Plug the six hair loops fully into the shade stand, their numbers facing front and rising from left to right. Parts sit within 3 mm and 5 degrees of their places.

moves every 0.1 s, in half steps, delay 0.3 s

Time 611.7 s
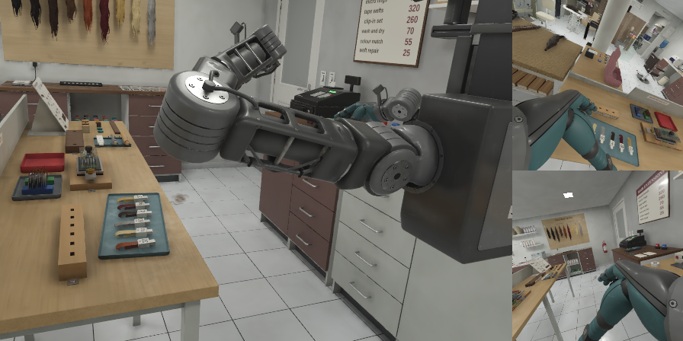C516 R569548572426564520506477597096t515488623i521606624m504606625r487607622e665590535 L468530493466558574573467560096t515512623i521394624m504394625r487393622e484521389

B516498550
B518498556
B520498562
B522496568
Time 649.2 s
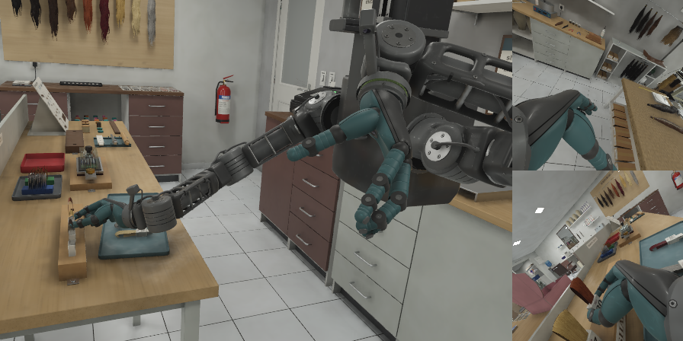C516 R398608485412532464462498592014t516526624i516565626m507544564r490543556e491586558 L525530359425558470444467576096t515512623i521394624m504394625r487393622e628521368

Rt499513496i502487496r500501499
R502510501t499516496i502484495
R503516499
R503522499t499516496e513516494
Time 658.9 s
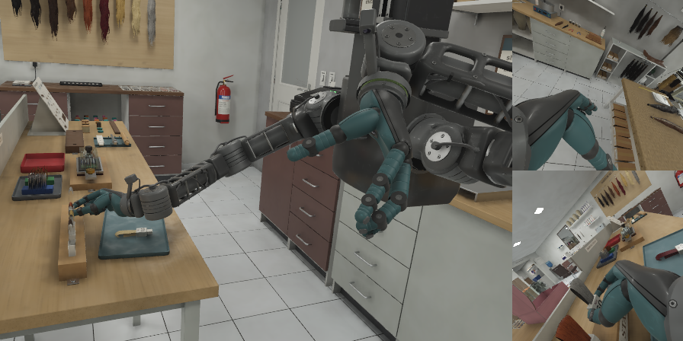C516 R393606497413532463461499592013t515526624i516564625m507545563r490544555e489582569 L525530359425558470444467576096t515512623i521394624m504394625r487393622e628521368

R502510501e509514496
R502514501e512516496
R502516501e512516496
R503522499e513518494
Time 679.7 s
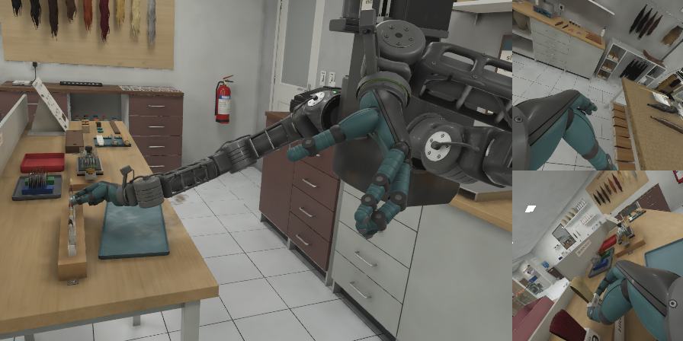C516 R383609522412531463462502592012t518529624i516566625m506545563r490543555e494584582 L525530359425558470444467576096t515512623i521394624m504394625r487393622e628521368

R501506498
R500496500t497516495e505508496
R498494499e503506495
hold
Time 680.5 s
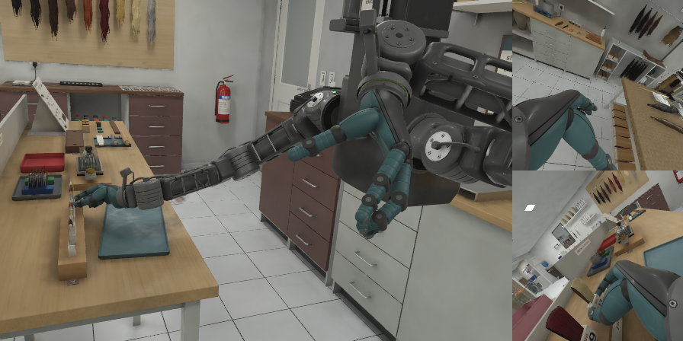C516 R383610521413532463462502592012t515528624i516566625m506545563r490543555e496587580 L525530359425558470444467576096t515512623i521394624m504394625r487393622e628521368

hold
hold
hold
R500502500500500500500t502512497i502488497
R500504500t501504499i501496499e506510494
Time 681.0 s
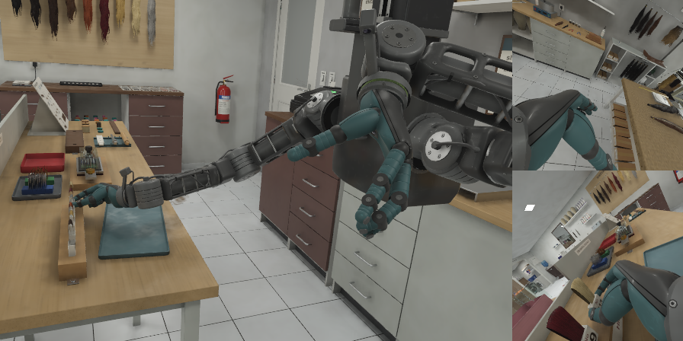C516 R383610521413532463461502592012t514528624i516566625m506545563r490543555e497589580 L525530359425558470444467576096t515512623i521394624m504394625r487393622e628521368

R500506500t500499500i500501500e510516492
R502506501t500497500i500503500e511516493
R510502504t499495500i500505500e513514501
R519494507t500489500i500510500m500499505r500498504e519514512
R540476516t500491500i499507500m500498507r500499505e532522527
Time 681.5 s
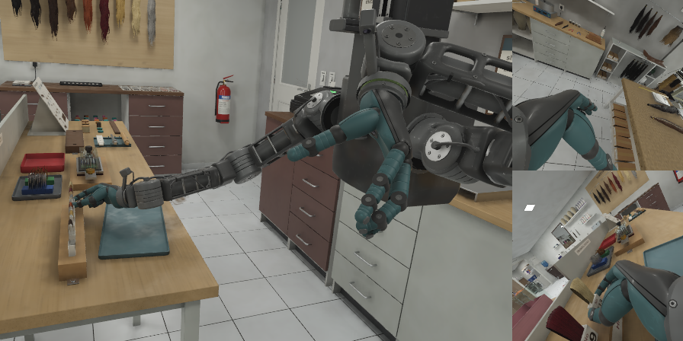C516 R383610521413532463462502592014t515527624i516567625m506545563r490543555e498591578 L525530359425558470444467576096t515512623i521394624m504394625r487393622e628521368

R558462524t500495500i499504500m500498507r500500506e545528538
R566450530t500499500m500500506r500499506e544520546
R560448528
R544452520r500499503
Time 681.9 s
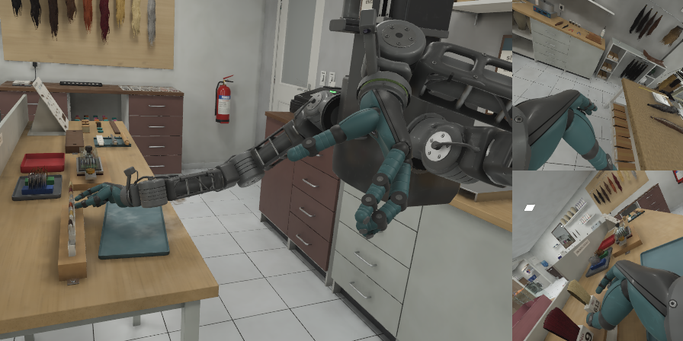C516 R388607524413532463462502592028t514517624i515576625m506543569r490542560e504595583 L525530359425558470444467576096t515512623i521394624m504394625r487393622e628521368

R532464513m500500501
R517480506m500500501r500500501
R508490503
R502498501
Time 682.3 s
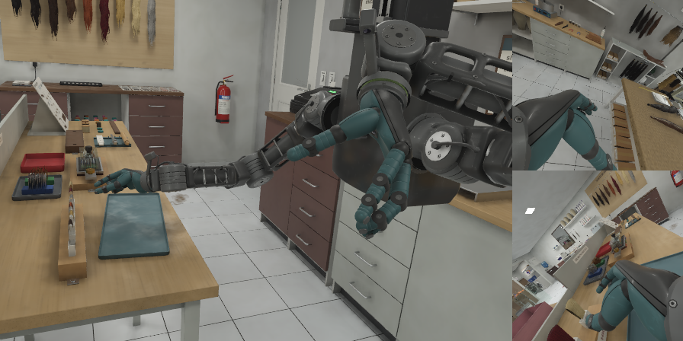C516 R399598529413532463462502592028t514517624i515576625m506543573r490541565e509595591 L525530359425558470444467576096t515512623i521394624m504394625r487393622e628521368

hold
hold
R500500500
hold
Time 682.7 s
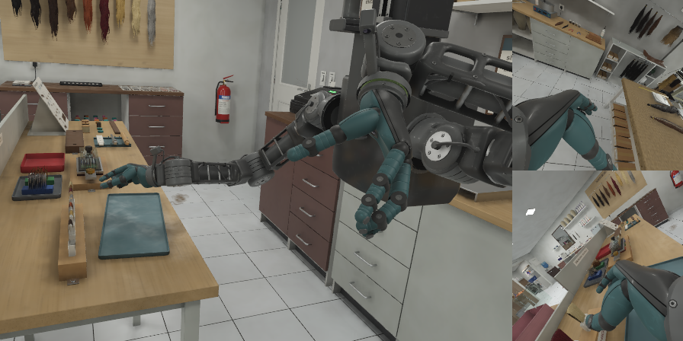C516 R401596529413532463462502592028t514517624i515576625m506543574r490541566e509595592 L525530359425558470444467576096t515512623i521394624m504394625r487393622e628521368

hold
hold
hold
hold
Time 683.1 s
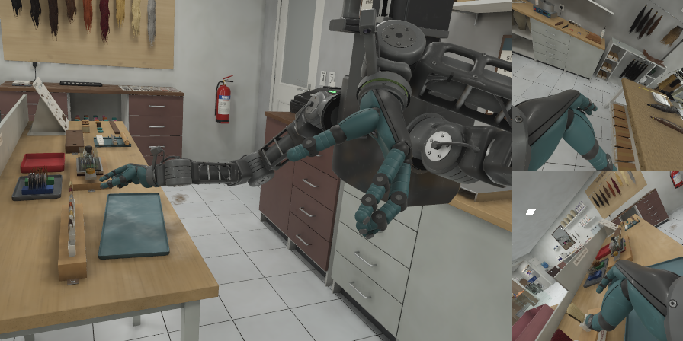C516 R401596529413532463462502592028t514517624i515576625m506543574r490541566e509595592 L525530359425558470444467576096t515512623i521394624m504394625r487393622e628521368

hold
hold
hold
hold
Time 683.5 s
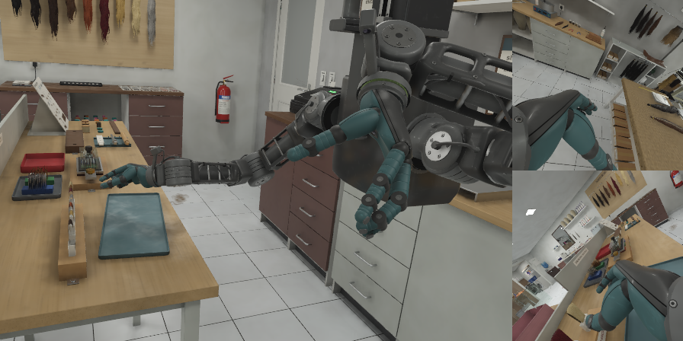C516 R401596529413532463462502592028t514517624i515576625m506543574r490541566e509595592 L525530359425558470444467576096t515512623i521394624m504394625r487393622e628521368

done
